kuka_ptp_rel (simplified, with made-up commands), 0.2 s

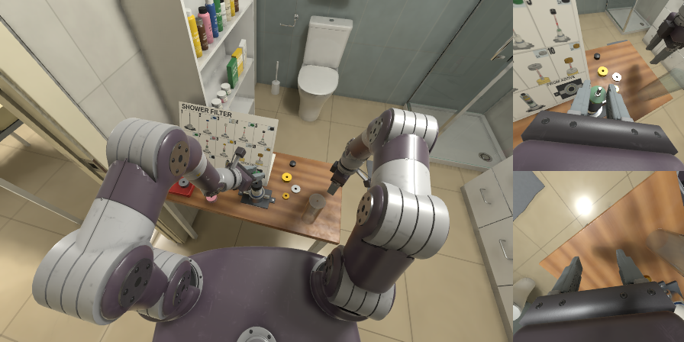R joints 19 26 46 79 0 29 -69, 432 -320 91, 0 0 -100, -77 64 0, 64. L joints -14 -3 65 103 138 40 12, 427 -2 190, 54 -58 -61, -73 -68 0, 31. Torso joints 734. Base. Head 0 56. Camera 13 -1 818, 56 0 -83, 0 -100 0

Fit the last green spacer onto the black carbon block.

L: PTP_REL {A1 0.15, A2 0.31, A3 0.26, A4 -0.25, A5 0.06, A6 0.26, A7 -0.28}
L: GRIP(0.4)
